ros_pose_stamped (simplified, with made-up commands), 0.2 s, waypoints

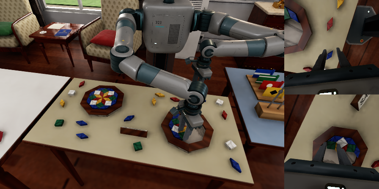R 683 50 46, 0 0 -100, -96 -27 0, 41. L 405 163 81, 0 0 -100, -98 -20 0, 40. Base. Camera 1112 -145 695, -73 0 -68, -1 100 1
right_pose: {position: {x: 0.6833, y: 0.0500, z: 0.0463}, orientation: {x: 0.797, y: -0.604, z: 0.001, w: 0.000}}
right_gripper: {position: 0.0411}
left_pose: {position: {x: 0.4049, y: 0.1630, z: 0.0806}, orientation: {x: 0.775, y: -0.632, z: -0.002, w: 0.001}}
left_gripper: {position: 0.0404}
base: {forward: 0.0000, left: 0.0000, turn_left: 0.000}

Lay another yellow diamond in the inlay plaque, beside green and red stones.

right_pose: {position: {x: 0.6835, y: 0.0331, z: 0.0625}, orientation: {x: 0.795, y: -0.606, z: 0.001, w: 0.001}}
left_pose: {position: {x: 0.4022, y: 0.1458, z: 0.0791}, orientation: {x: 0.770, y: -0.638, z: -0.002, w: 0.002}}
base: {forward: -0.0001, left: 0.0001, turn_left: 0.000}
